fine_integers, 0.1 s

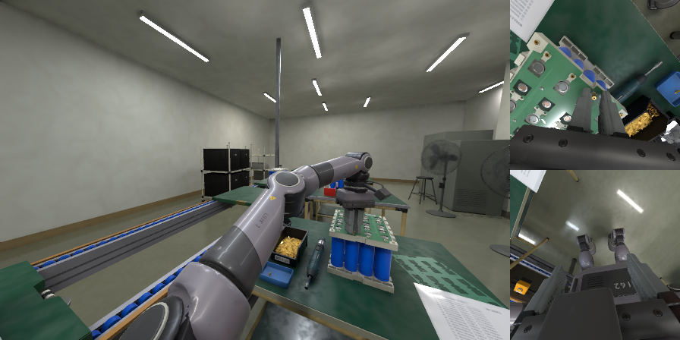R 341 20 359, 0 0 -100, 0 -100 0, 94. L 536 489 167, -1 0 -100, -97 24 1, 16. Camera 86 88 407, 30 95 -11, 95 -30 0
34060,2017,35883,-31401,-14,-9,9400,53558,48902,16722,19344,-24703,-79,1572

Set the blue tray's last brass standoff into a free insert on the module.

34051,2005,35887,-31400,-14,-11,9400,52496,49241,17822,19021,-24953,-80,1572
